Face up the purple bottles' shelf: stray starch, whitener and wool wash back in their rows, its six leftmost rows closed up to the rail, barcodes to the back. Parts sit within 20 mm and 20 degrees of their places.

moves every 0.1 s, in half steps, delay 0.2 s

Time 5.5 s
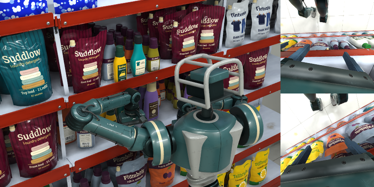C529 R554790656500600500406500466110e626742676 L490753611500600500406500466110e442690554

hold
B498502504
B492509516
B483517531
B476524543
B471528551
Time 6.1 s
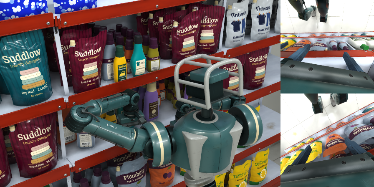C529 R548790652500600499408500461110e619742675 L487753604500600499408500462110e441690544

B470529554
B471527552
B476523544
B483517532
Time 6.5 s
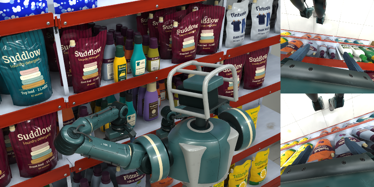C529 R529790631500600500415500448110e596742665 L476753574500600500414500448110e440690509

B491509517
hold
hold
hold
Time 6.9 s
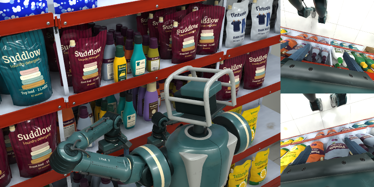C529 R522790622500600500418500442110e587742660 L473753561500600500418500443110e441690494

hold
hold
hold
hold
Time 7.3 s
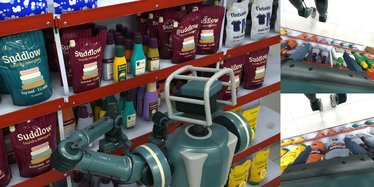C529 R523790623500600500418500443110e587742661 L473753562500600500418500443110e441690495

E490497
E465490
E437482
E420477
E425478
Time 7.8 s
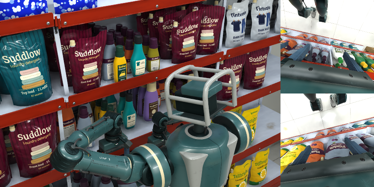C529 R523790623500600500418500443110e587742661 L473753562500600500418500443110e441690495

E450485
hold
hold
hold
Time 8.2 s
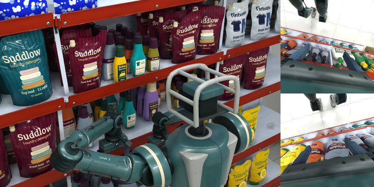C529 R523790623500600500418500443110e587742661 L473753562500600500418500443110e441690495

hold
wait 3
R500508500e500508500 L500508500e500508500
R500518500e500518500 L500518500e500518500
R500532500e500532500 L500530500e500532500
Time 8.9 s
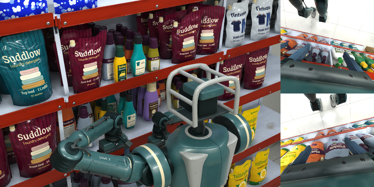C529 R523790623500600500418500443110e587743661 L473753562500600500418500443110e441690495

R500542500e500540500 L500542500e500540500
R500552500e500548500 L500552500e499546502
R500552500e501548498 L500554500e499546502
R500550500e501546498 L500550500e499544502
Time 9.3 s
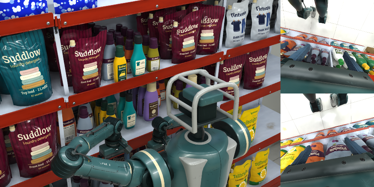C529 R523799623500600500418500443110e588751661 L473762562500600500418500443110e441698495

R500542500e500542500 L500540500e500542500
R500540500e500540500 L500538500e500542500
R500540500e500540500 L500540500e500542500
R500538500e500540500 L500540500e500540500
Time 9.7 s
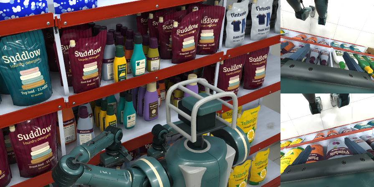C529 R523809623500600500418500443110e588760661 L473772562500600500418500443110e440707495

R500538500e500540500 L500540500e500540500
R500540500e500540500 L500540500e500540500
R500542500e500540500 L500542500e500540500
R500540500e500540500 L500540500e500540500
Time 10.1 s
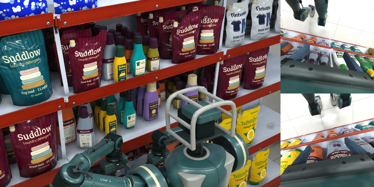C529 R523818623500600500418500443110e588769661 L473781562500600500418500443110e440716495

R500538500e500540500 L500538500e500540500
R500536500e500538500 L500536500e501540498
R500540500e500540500 L500540500e500540500
R500538500e500538500 L500538500e500538500
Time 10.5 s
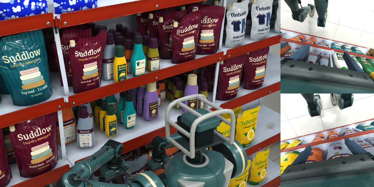C529 R523826623500600500418500443110e588777661 L473789562500600500418500443110e440725495

R500528500e499534502 L500528500e503536499
R500514500e499522502 L500514500e504524497
hold
hold
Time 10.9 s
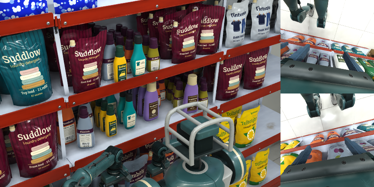C529 R523832623500600500418500443110e587784661 L473795562500600500418500443110e441732495

hold
hold
hold
R514494512498506499500 L509500505504502493500
R532482525494516499500 L521498512509504484500
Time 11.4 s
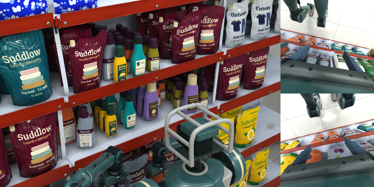C529 R523832623500600500418500443110e587784661 L473795562500600500418500443110e441732495

R556462531482534499500 L534494521516506475500
R571446525470548500500 L545490527523510467500
R564434501457556504500 L548480533530510462500
R543426471447560509500 L544470536534510459500
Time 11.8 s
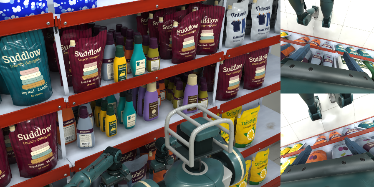C529 R531826627500600491409496458110e603782662 L478794565514599508417516447110e439738492

R518418451441560511500 L534462533538510460500
R499410440438558514500 L521460528538510464500
R483400440433556513500 L496474507528512479500
R474392444431554512500e547492485 L471492486515514497500
